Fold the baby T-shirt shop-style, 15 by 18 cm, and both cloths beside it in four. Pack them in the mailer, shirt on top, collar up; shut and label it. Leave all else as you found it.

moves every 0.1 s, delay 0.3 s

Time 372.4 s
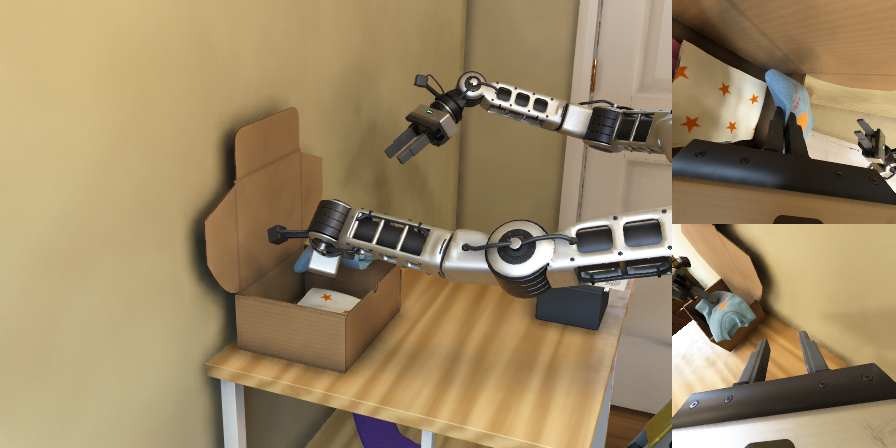C520 R527608652426557465457500590042e636594656 L493631578494556582525421556005e559600497

L493504490496497501500
L493505488495496502500
L494505487495497502500
L494505488495497502500
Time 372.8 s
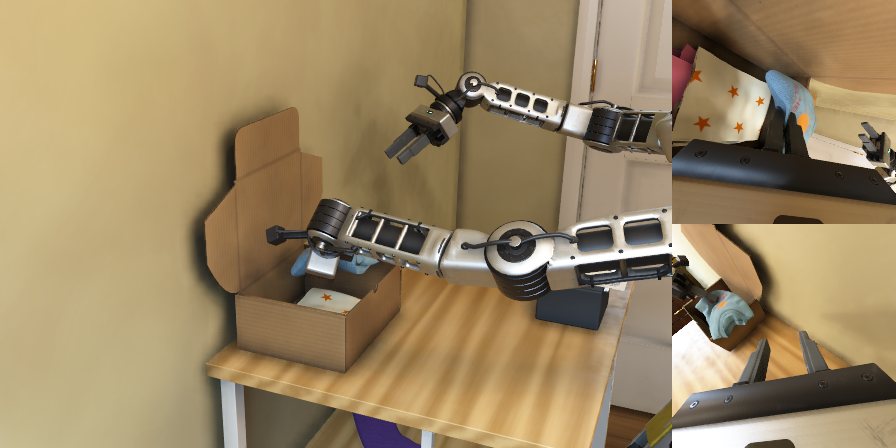C520 R527608652426557465457500590042e636594656 L492632575492559580525424559005e558599495

L493505488494497502500
L494505488494497502500
L494505487493498503500
L494506487493498503500
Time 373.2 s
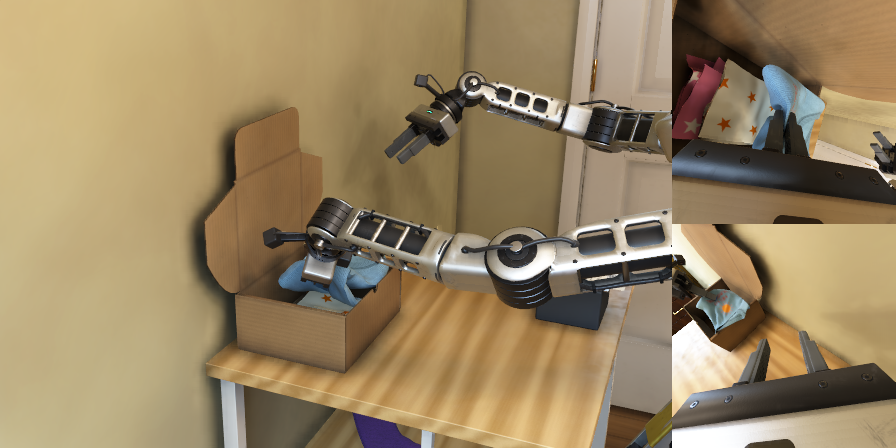C520 R527607652426557465457500590042e636594656 L489634570486565574524429567005e558600490

L494505488494498502500
L494506487493498502500
L494506487493499502500
L494507488493500502500
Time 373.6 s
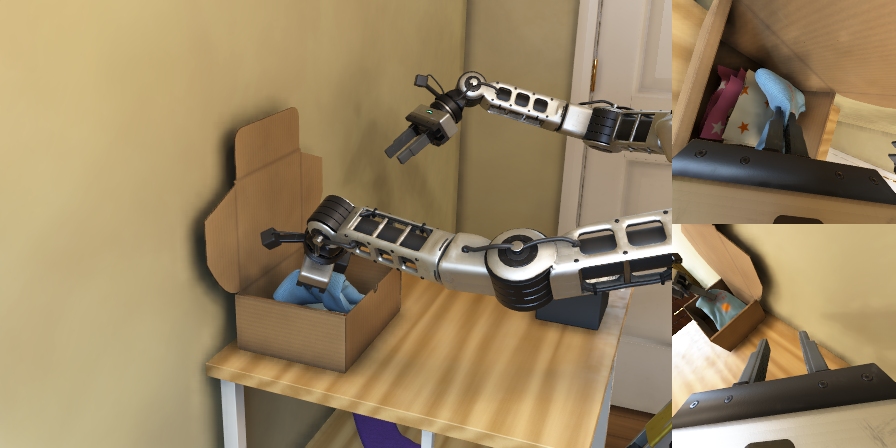C520 R527608652426557465457500590042e635594656 L486637564481572567524437574005e557600488

L495507489493500502500
L496505492495500502500
L497504493496500501500
hold
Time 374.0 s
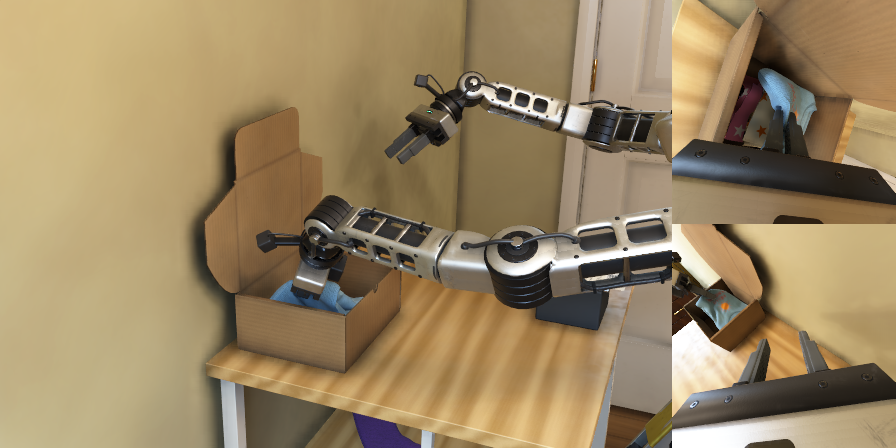C520 R527608652426557465457500590042e635594656 L484640559478578559525446580005e557598487

hold
hold
hold
hold
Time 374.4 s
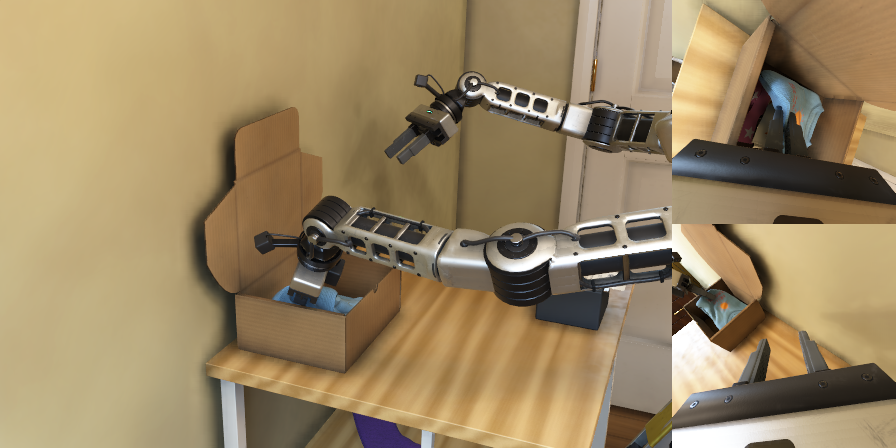C520 R527608652426557465457500590042e635594656 L483641556477580555526450583005e556598488

L500505499496502502500
L500510497493504503500
L501511497492504503500
L502511498493503502500
L502510499494502502500
L501509499495502502510
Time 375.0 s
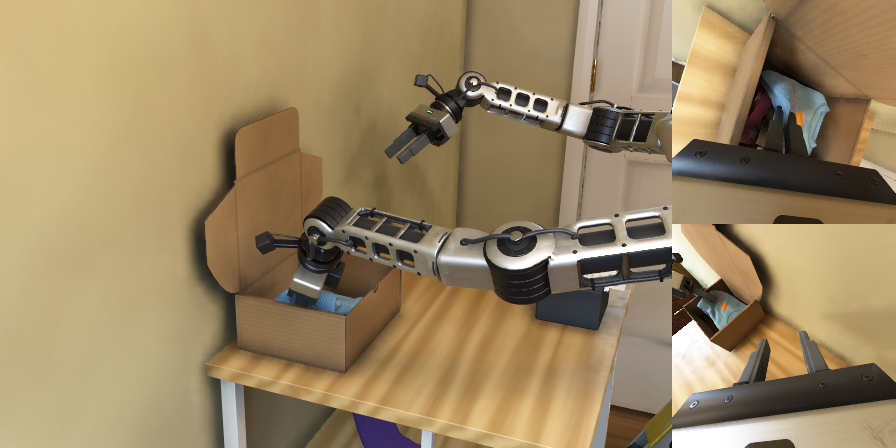C520 R527608652426557465457500590042e636594656 L483643556477582552529455584005e557597489

L501505501498501501509
L501501502500500500511
L502499503500500500500
L502497504500500500520
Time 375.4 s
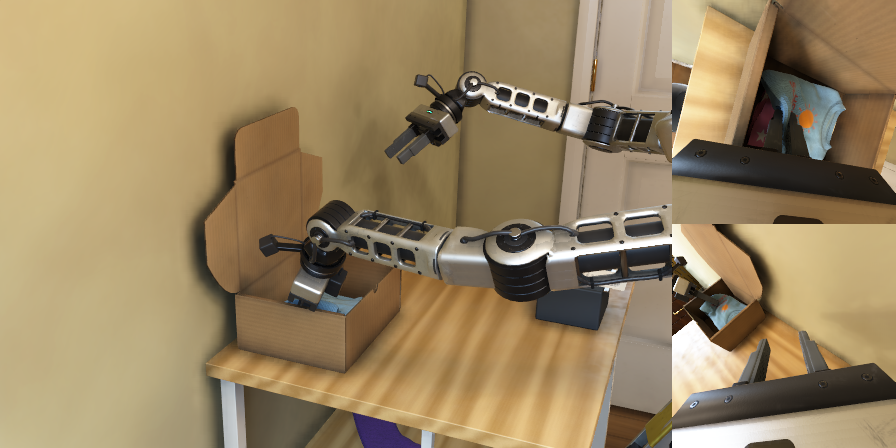C520 R527608652426557465457500590042e636594656 L483648555476586545534464587015e557598491

L501495503
L501492501
L500487498
L500481495
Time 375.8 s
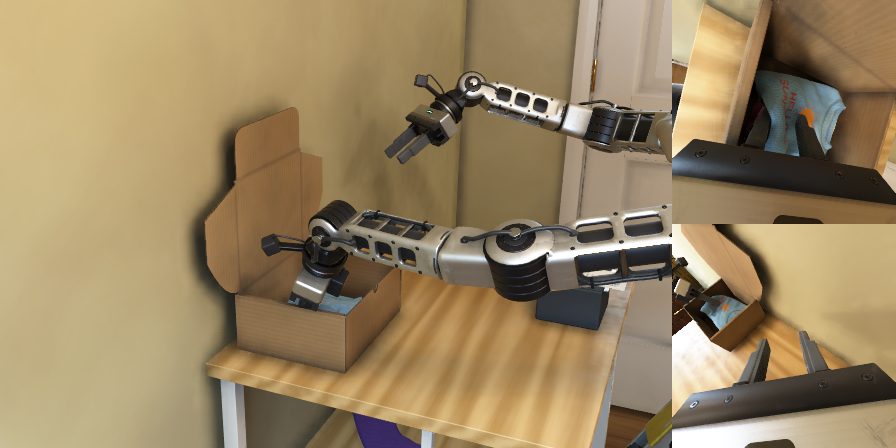C520 R527608652426557465457500590042e636594656 L484647556476586545534464587034e557598491

L501475492e494489486
L502471489e494487482
L504469485
L506468481500501500500
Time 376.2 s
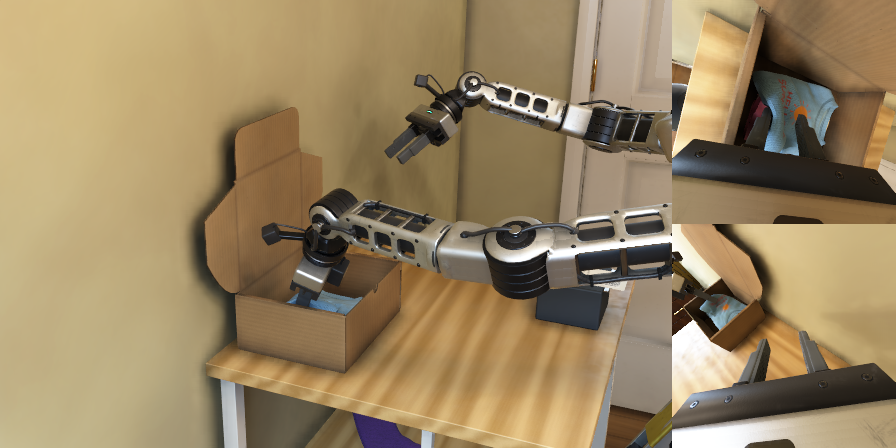C520 R527608652426557465457500590042e636594656 L484642556476586545534464587034e556596489

L506470477502503501500
L505474475505504501503
L502479474505505502500
L499483477504505502500
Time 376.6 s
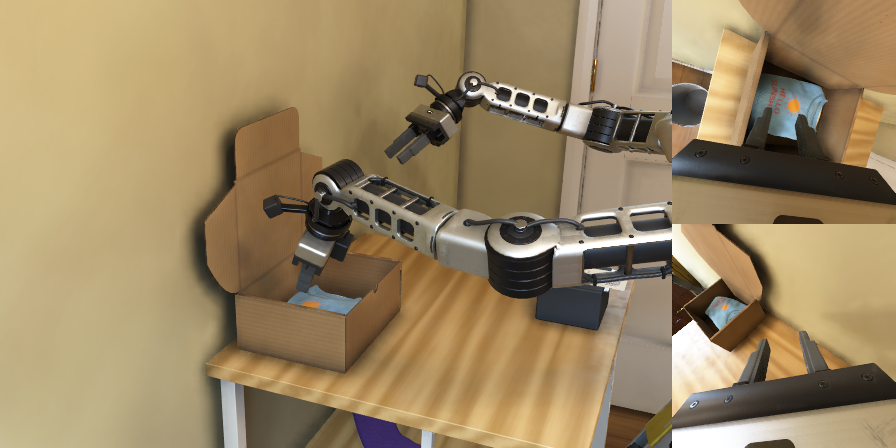C520 R527608652426557465457500590042e636594656 L486628549475586545534464587034e554591479

L498490487502503501500
L499497496
hold
hold
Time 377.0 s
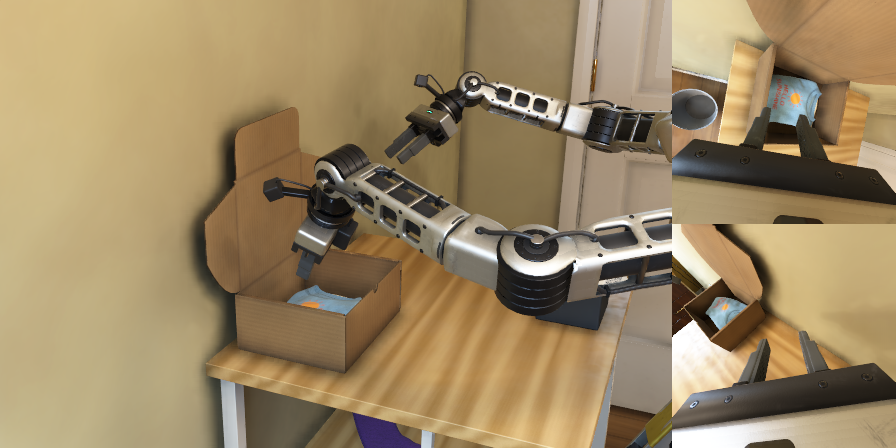C520 R527607652426557465457500590042e635594656 L487618538476582552541460582037e555591467

L500504500497500500500
L501509501493500500500
L502513502489500500500
L502517501486499500503
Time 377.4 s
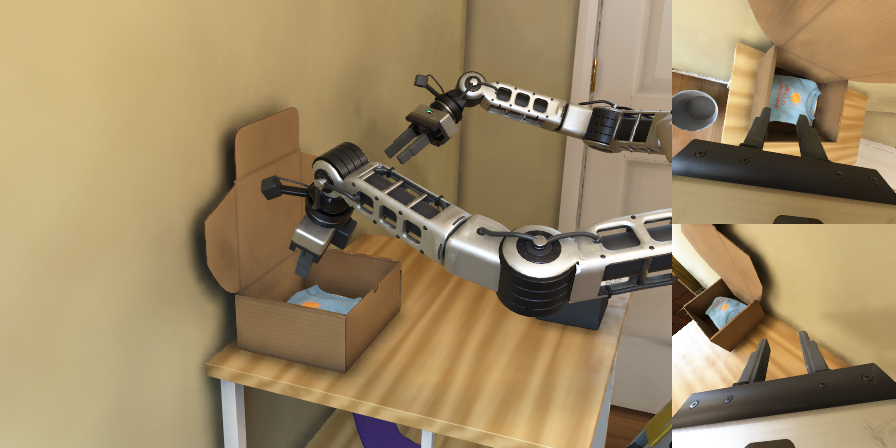C520 R527608652426557465457500590042e636594656 L487618537476582552542460582037e555591466

L502519501485499500500
L501520500485499500500
L501521500486500500500
L501522501487500499496
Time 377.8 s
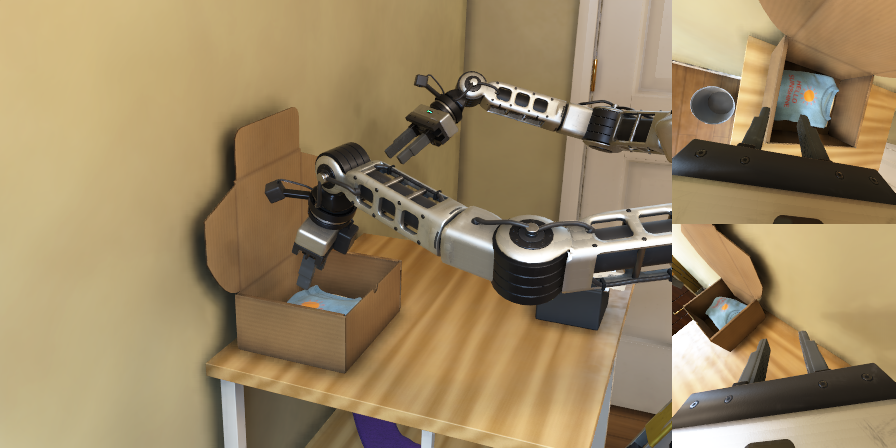C520 R527608652426557465457500590042e636594656 L488624538476590537541475588040e554589471

L501522501488500499500
L500522500489501499493
L499523500
L499522501498500500500
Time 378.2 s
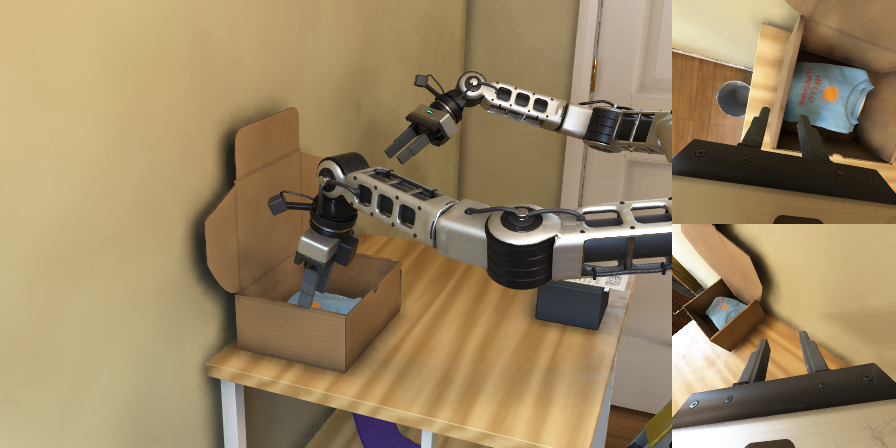C520 R527608652426557465457500590042e636594656 L488634538477596517541493591036e554589480

L499517500
L499512500
hold
L500502500
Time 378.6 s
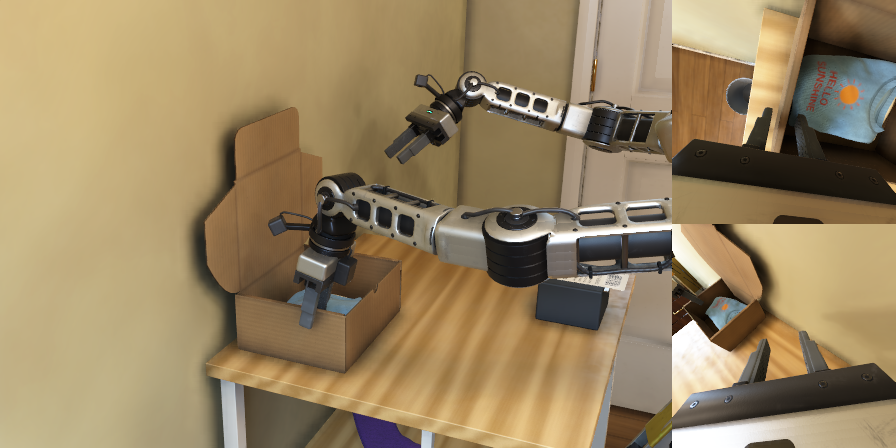C520 R527608652426557465457500590042e636594656 L488643538478597510541500591033e555591487

hold
L500500500500500500487
hold
hold
hold
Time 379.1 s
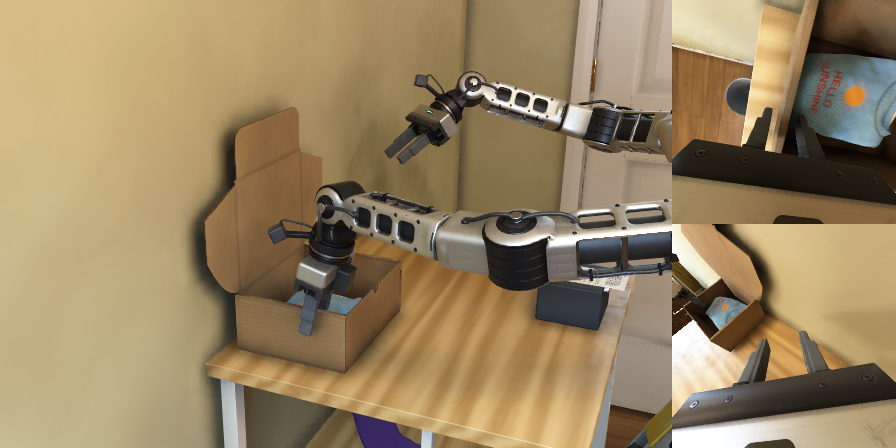C520 R527608652426557465457500590042e636594656 L487646538478597510541500591033e555593487

L500500500500500500480
hold
hold
hold
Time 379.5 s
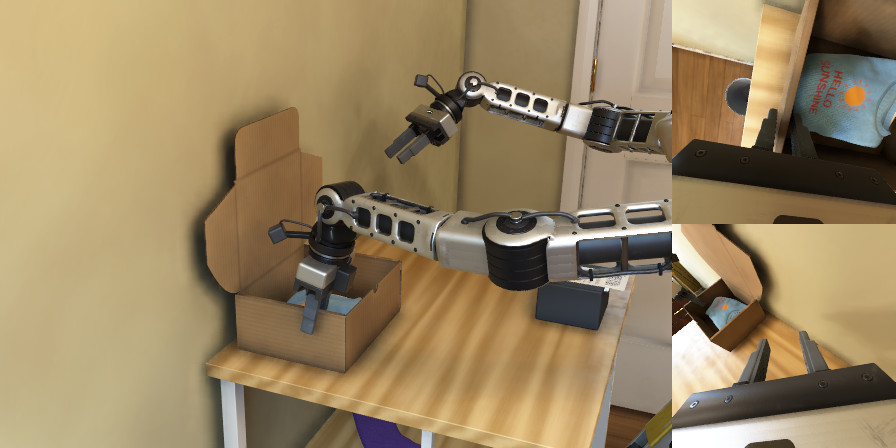C520 R527608652426557465457500590042e636594656 L487646538478597510541500591020e555593487

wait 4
L503500500e499497495
L507500499
L512500498
L515500498
L516500497
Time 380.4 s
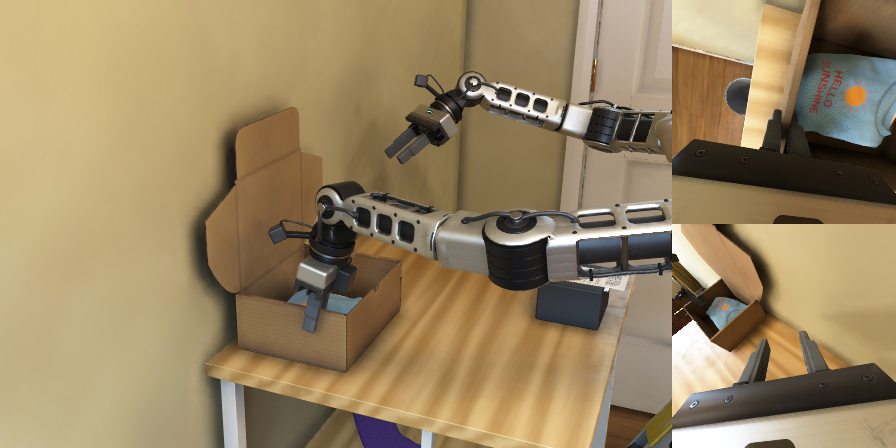C520 R527608652426557465457500590042e635594656 L488646538478597510541500591009e555592486

L516500497
L516500498
L516500498
L516500497
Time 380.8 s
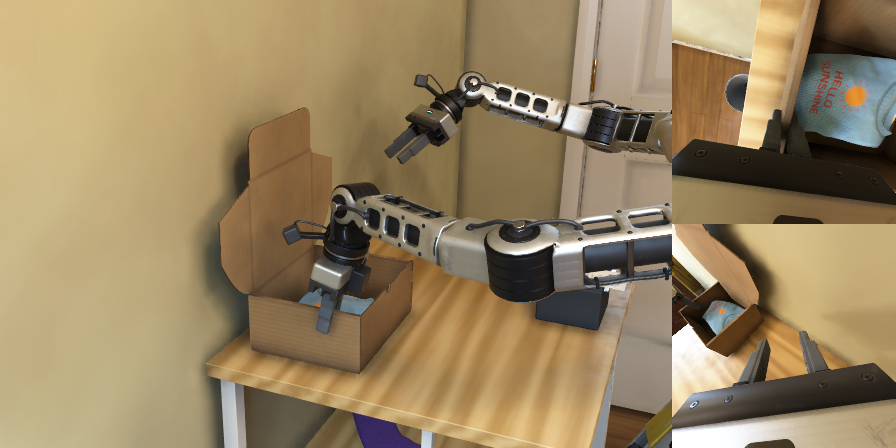C520 R527608652426557465457500590042e635594656 L494646537478597510541500591009e555593479

L516500497
L516500498
L516500498
L516500498
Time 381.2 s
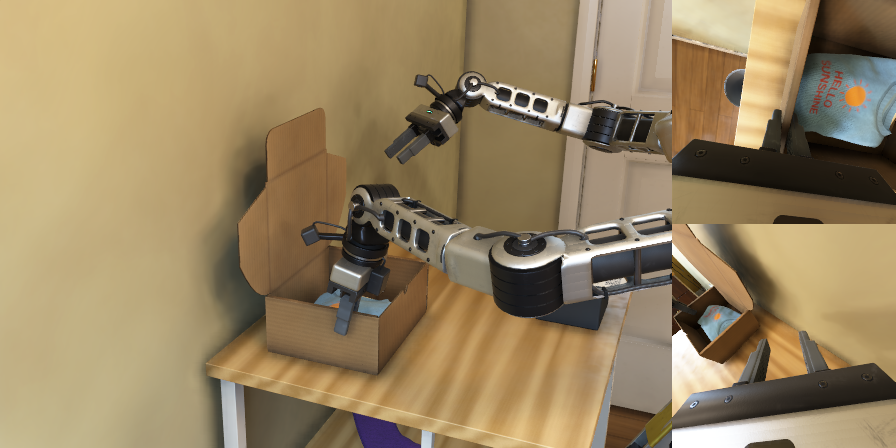C520 R527608652426557465457500590042e635594656 L501646536478597510541500591009e555595473

L516499497
L516499497
L515500497
L512500498
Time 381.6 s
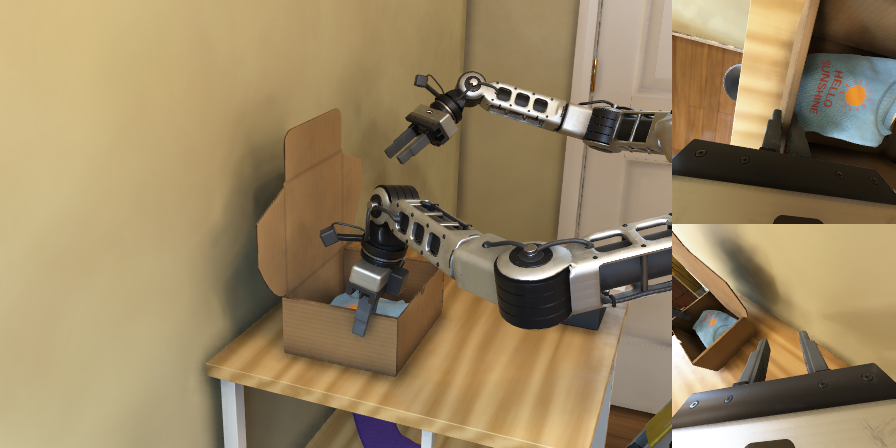C520 R527608652426557465457500590042e635594656 L508646535478597510541500591009e556596468

L508500499
L504499500
hold
hold
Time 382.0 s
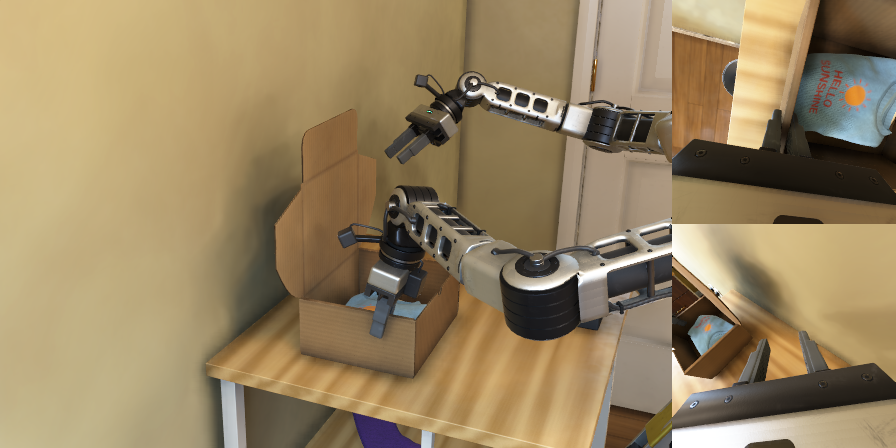C520 R527608652426557465457500590042e635594656 L514646534478597510541500591009e557597464

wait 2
L500500500500500500510
L501500500500500500506
hold
L500500499
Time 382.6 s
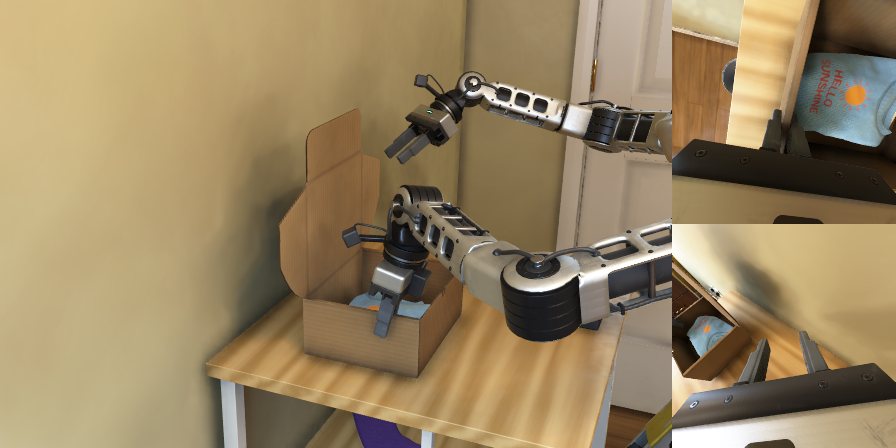C520 R527608652426557465457500590042e635594656 L515645534478597510541500591009e557597463

L500501499500500499500
L505503498498500495500e499496502
L509506496496500491500
L510511496495500490500
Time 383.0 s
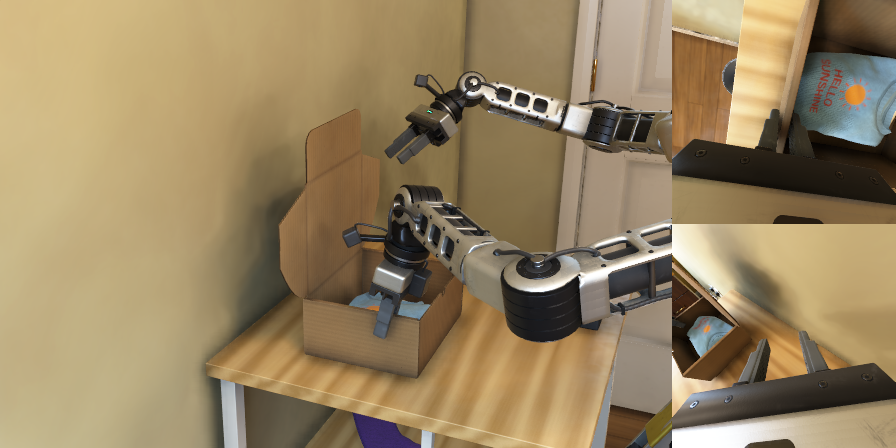C520 R527608652426557465457500590042e636594656 L515645534478597510541500591015e557597463

L510518496495500490500
L506520497496500492500
L502519499498500495500
L499514501
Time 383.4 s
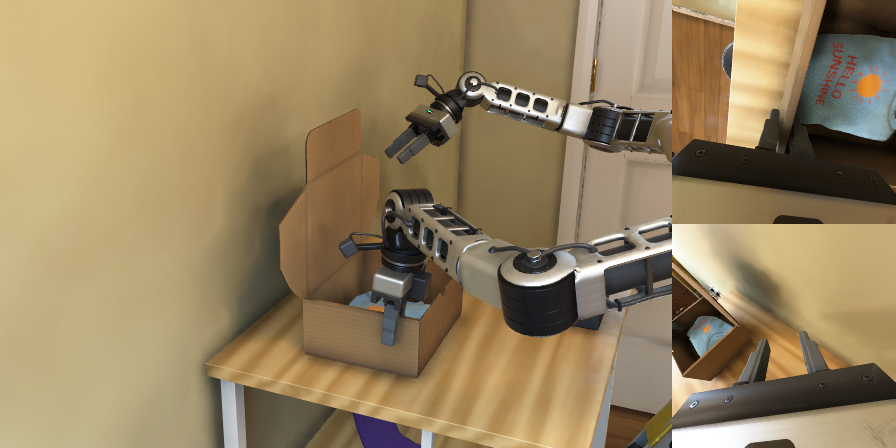C520 R527608652426557465457500590042e636594656 L519649532490599504541500591015e556597465

L497509502500500500504
L493505503
L489502505500500500506
L487499506
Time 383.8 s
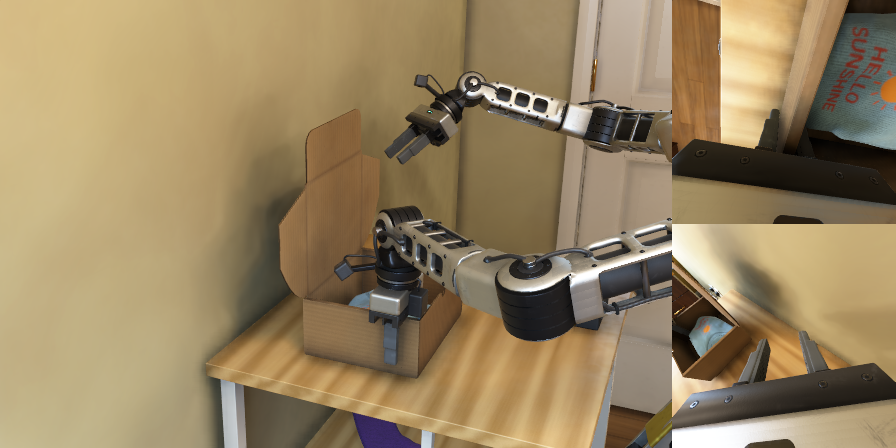C520 R527608652426557465457500590042e636594656 L520657532497600501541500591015e557600468

L487499507500500500504
L486500506
L486500506500500500504
L487499506
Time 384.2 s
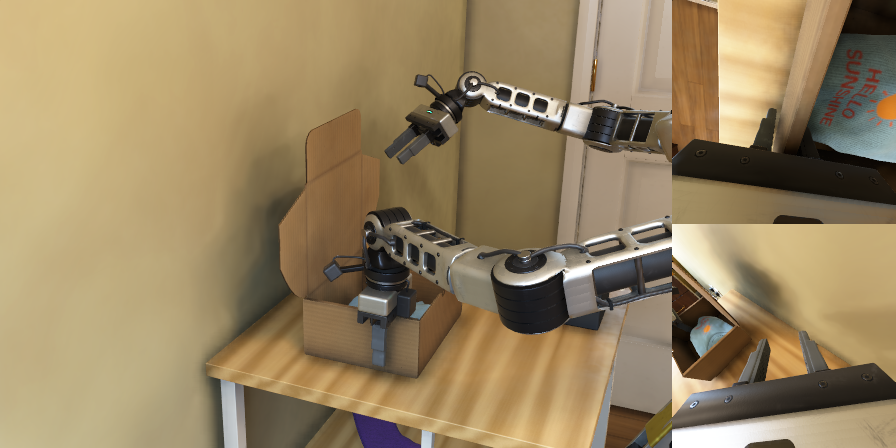C520 R527608652426557465457500590042e636594656 L515657534497600501541500591027e556600473

L487499506500500501503
L486500506
L486500507500500500503
L487500507
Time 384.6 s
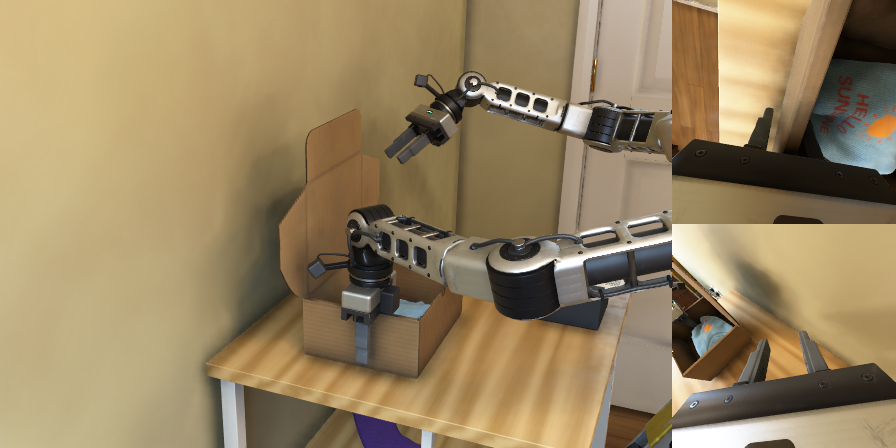C520 R527608652426557465457500590042e636594656 L509657537497600501541500591034e556599480

L487500506500500501503
L487500506
L489500505500500500489
L493498504
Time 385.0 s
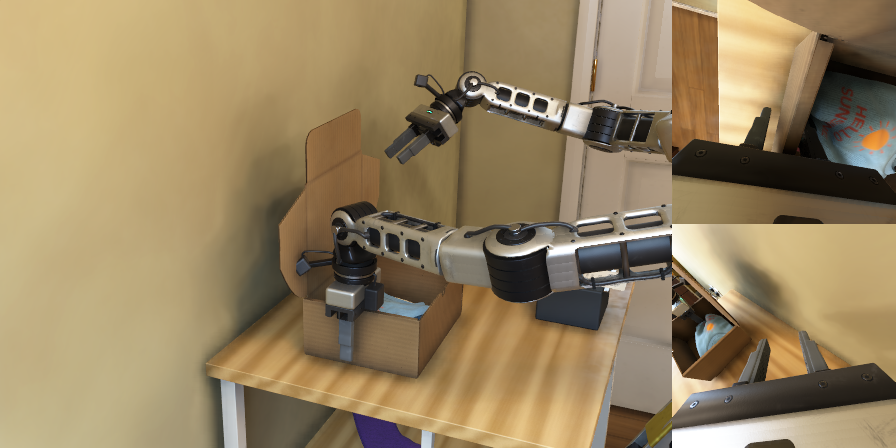C520 R527608652426557465457500590042e636594656 L503657540497600501541500591040e556597488

L496496502500500501483
L499494500
L500491499501500502500
L502484499502500504500
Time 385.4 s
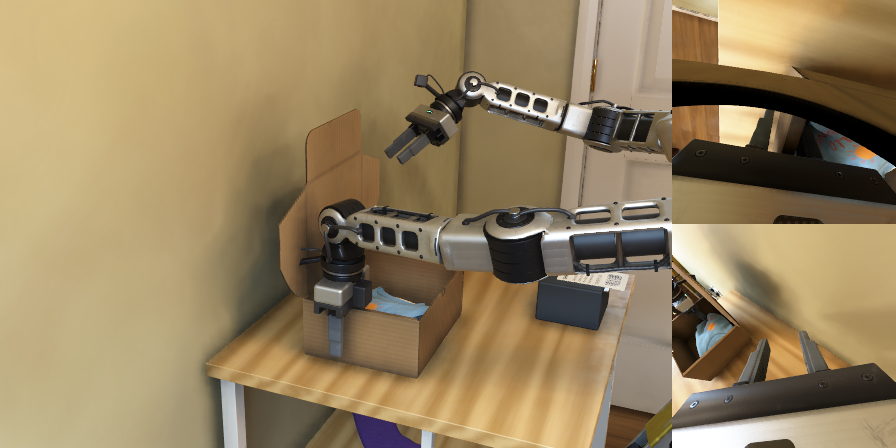C520 R527608652426557465457500590042e636594656 L499657542497600501541500591018e558595498

L504477498503500506500
L505471497503500507500e493491467
L506468497503500507503
L507467497504500508500
